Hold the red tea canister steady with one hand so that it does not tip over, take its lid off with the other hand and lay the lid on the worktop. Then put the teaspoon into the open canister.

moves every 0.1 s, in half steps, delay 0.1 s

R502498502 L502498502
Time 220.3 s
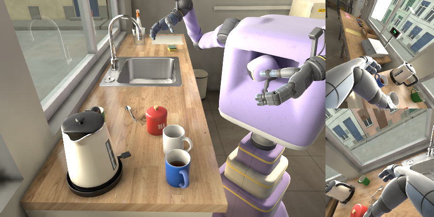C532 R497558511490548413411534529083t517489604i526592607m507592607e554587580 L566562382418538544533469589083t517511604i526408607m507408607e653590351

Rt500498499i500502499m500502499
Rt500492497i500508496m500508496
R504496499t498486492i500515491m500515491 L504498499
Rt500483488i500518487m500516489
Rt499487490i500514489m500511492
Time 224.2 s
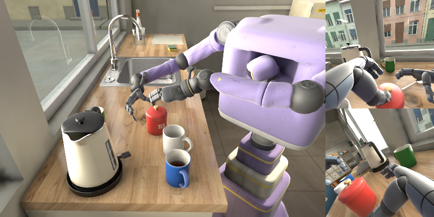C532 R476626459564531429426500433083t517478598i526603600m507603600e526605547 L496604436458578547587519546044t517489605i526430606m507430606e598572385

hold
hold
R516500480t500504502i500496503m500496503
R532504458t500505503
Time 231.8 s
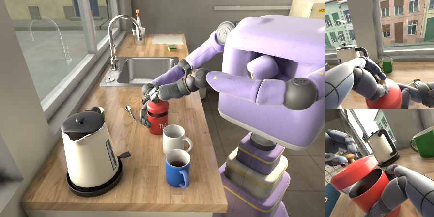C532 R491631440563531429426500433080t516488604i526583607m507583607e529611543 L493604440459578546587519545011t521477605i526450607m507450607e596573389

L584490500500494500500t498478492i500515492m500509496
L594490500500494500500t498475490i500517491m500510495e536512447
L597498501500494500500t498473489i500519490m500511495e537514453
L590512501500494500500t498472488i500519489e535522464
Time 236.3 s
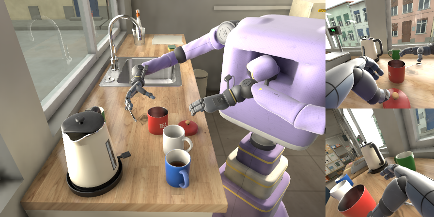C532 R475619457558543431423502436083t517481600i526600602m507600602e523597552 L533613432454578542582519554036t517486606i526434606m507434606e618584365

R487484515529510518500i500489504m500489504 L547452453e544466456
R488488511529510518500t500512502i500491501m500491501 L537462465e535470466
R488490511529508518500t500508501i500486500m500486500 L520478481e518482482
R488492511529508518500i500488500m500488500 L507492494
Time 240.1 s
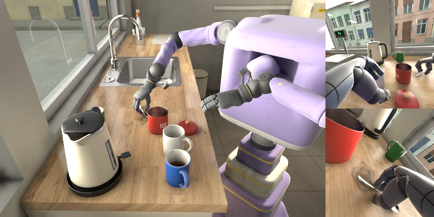C532 R473639473500600500418500442019t517523605i526558606m507558606e517578557 L542603422454578542582519554036t517486606i526434606m507434606e627577356

hold
R502500502t500504500i500496500m500496500
hold
Ri500496500m500496500
Rt500505500i500496500m500496500
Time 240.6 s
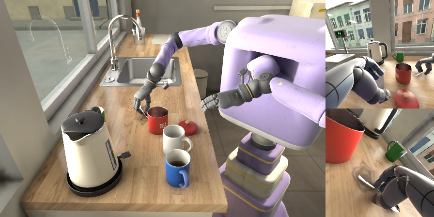C532 R474639473500600500418500442015t516524606i526554606m507554606e517578557 L542603422454578542582519554036t517486606i526434606m507434606e627577356

Ri500496500m500496500
Rt500505500i500496500m500496500
Rt500506499i500496500m500496500
Rt500506499i500496500m500496500
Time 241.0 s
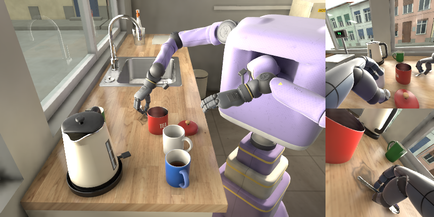C532 R474639473500600500418500442008t516527606i526550606m507550606e517578557 L542603422454578542582519554036t517486606i526434606m507434606e627577356

Rt500507499i500496500m500496500
Rt500501500i500501500
Rt501505499i500498499m500500499
Rt501506498m500499499
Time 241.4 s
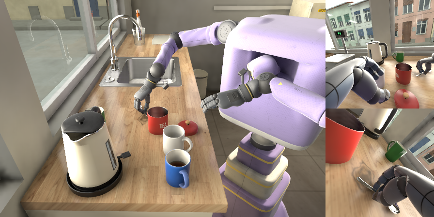C532 R473639473500600500418500442004t516528606i526548607m507548607e516578557 L542603422454578542582519554036t517486606i526434606m507434606e627577356

Rt501507498i500496498m500498499
hold
hold
hold
hold
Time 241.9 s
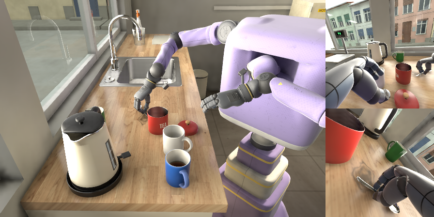C532 R473639473500600500418500442003t516529606i526548606m507548606e517578557 L542603422454578542582519554036t517486606i526434606m507434606e627577356

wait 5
R502484502
R502466502
R502452500
R504450499
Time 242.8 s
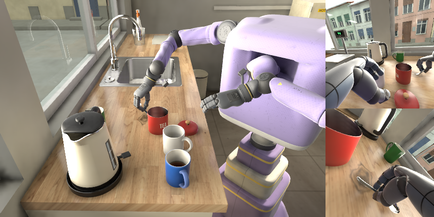C532 R473635473500600500418500442003t517529606i526548606m507548606e516576557 L542603422454578542582519554036t517486606i526434606m507434606e627577356

R504466501
hold
hold
R502496500
R504490499
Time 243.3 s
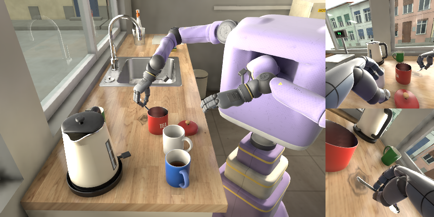C532 R474630473500600500418500442003t517529606i526548606m507548606e516572558 L542603422454578542582519554036t517486606i526434606m507434606e627577356

R506466490491504496500
R511438483477510491500
R516420478471514488500
R517414474469516488500
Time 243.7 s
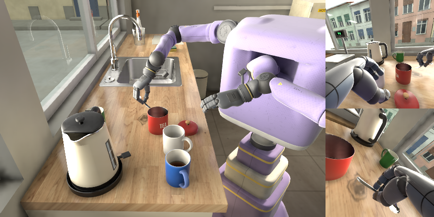C532 R474623471504600492416498445003t517529606i526548606m507548606e516568559 L542603422454578542582519554036t517486606i526434606m507434606e627577356

R518418471469516488500
R520428471468514486500
R522442469468514486500
R521454465468516486500
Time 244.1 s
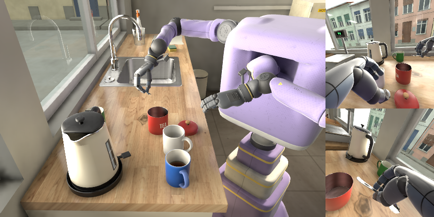C532 R477608465509595471411495455003t517529606i526548606m507548606e517560561 L542603422454578542582519554036t517486606i526434606m507434606e627577356

R522466462468516486500
R524476462469514488500
R526484460467514489500
R527488457466516487500
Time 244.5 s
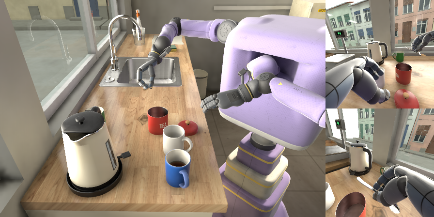C532 R482599456514584447406495467003t517530606i526548606m507548606e516561561 L542603422454578542582519554036t517486606i526434606m507434606e627577356

R526492458468516486500
R527494455469514488500e495566477
R529498455469514488500e499580469
R530500450471514488500e504594462
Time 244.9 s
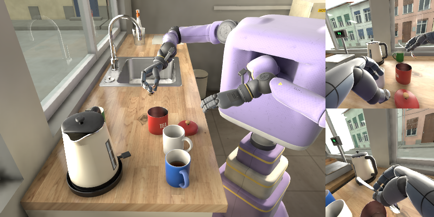C532 R487596445514564425402499481003t517530606i526548606m507548606e515573557 L542603422454578542582519554036t517486606i526434606m507434606e627577356

R530508448477512491500
R530512448485508495500
R521508467
hold
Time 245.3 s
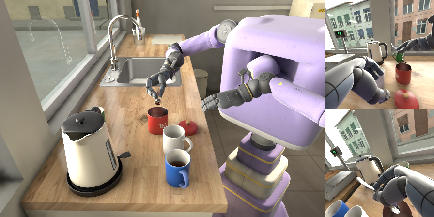C532 R493598433511549414401503489003t517530606i526548606m507548606e517593547 L542603422454578542582519554036t517486606i526434606m507434606e627577356

R504498501500500500500
hold
R502502502
R501522504
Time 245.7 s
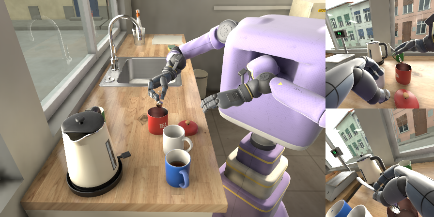C532 R494598432511549413401504489003t517530606i526548606m507548606e517595546 L542603422454578542582519554036t517486606i526434606m507434606e627577356

R499544506
R503556512502500502500
R505558515505498503500
R508552517507498503500e513504513
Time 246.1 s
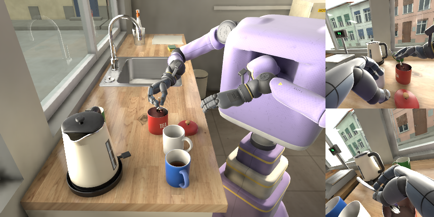C532 R494607433511549414401503490003t516530606i526548606m507548606e520598548 L542603422454578542582519554036t517486606i526434606m507434606e627577356

R508544517507500503500e509500512
R507534513507500503500e508502508
R506524511
R506512507
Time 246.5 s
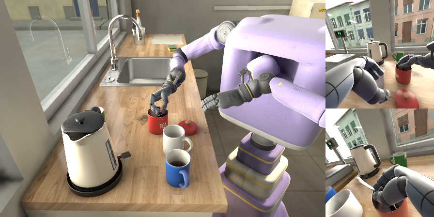C532 R495618437510554416401502489003t517530606i526548606m507548606e523598551 L542603422454578542582519554036t517486606i526434606m507434606e627577356

R502500502
hold
hold
Rt500504499i500497499
Rt500501500i500499500m500499500
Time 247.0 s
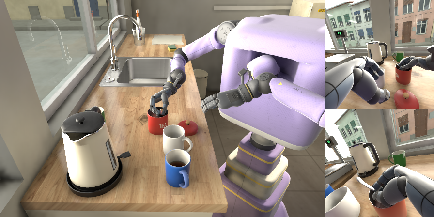C532 R495620437510554417401502489003t516530606i526548606m507548606e524599552 L542603422454578542582519554036t517486606i526434606m507434606e627577356

Rt500499500i500501500m500501500
Rt500497500i500503500m500503500
Rt500495500i500505500m500505500
hold
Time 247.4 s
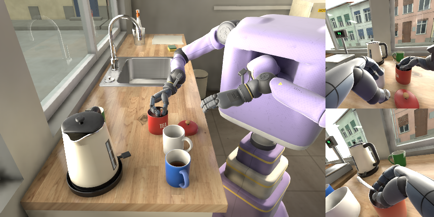C532 R495620437510554417401502489007t516527606i526550606m507550606e524599552 L542603422454578542582519554036t517486606i526434606m507434606e627577356

Rt500498500i500504500m500504500
hold
Ri500502500m500502500
hold
R502494502
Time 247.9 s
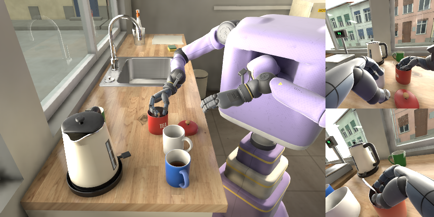C532 R495620437510554417401502489014t516525606i526554607m507554607e524599552 L542603422454578542582519554036t517486606i526434606m507434606e627577356

R502480510
R502462520502500502500
R501444533508500500500
R497430542515500501500
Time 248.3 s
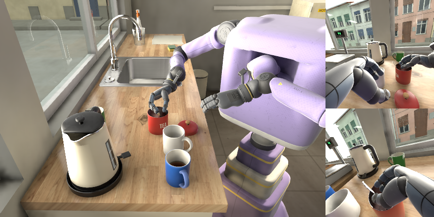C532 R495617439510554417401502489015t516525606i526555607m507555607e523595554 L542603422454578542582519554036t517486606i526434606m507434606e627577356

R496426548523500503500
R498428548529500504500
R499436543529500504500
R498446539525500503500
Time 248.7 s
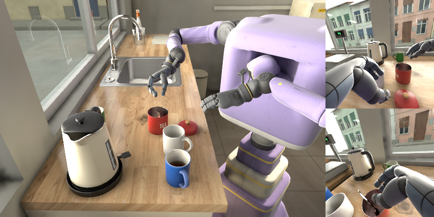C532 R494603448509565425401502489015t516525606i526555607m507555607e517571560 L542603422454578542582519554036t517486606i526434606m507434606e627577356

R499454533521500504500
R502464526517498502500
R501478516511498502500
hold
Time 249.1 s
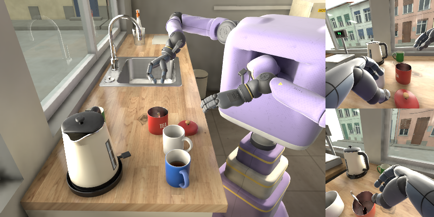C532 R493592457508578438401501489015t516525606i526555607m507555607e518552562 L542603422454578542582519554036t517486606i526434606m507434606e627577356

hold
hold
hold
hold
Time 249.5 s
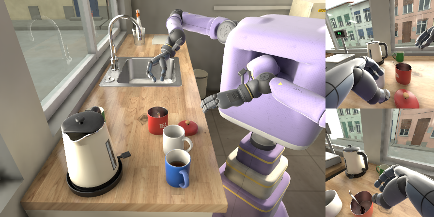C532 R492591458508580441401501489015t516525606i526555607m507555607e518551562 L542603422454578542582519554036t517486606i526434606m507434606e627577356

hold
hold
hold
hold
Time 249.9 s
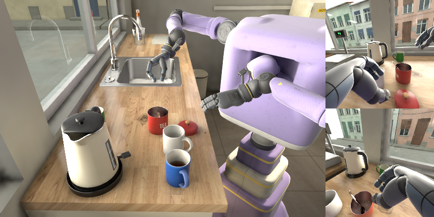C532 R492591458508580441401501489015t516525606i526555607m507555607e518551562 L542603422454578542582519554036t517486606i526434606m507434606e627577356

hold
hold
hold
hold
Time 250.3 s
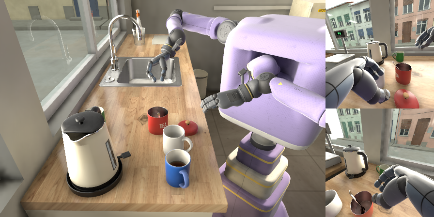C532 R492591458508580441401501489015t516525606i526555607m507555607e518551562 L542603422454578542582519554036t517486606i526434606m507434606e627577356

done
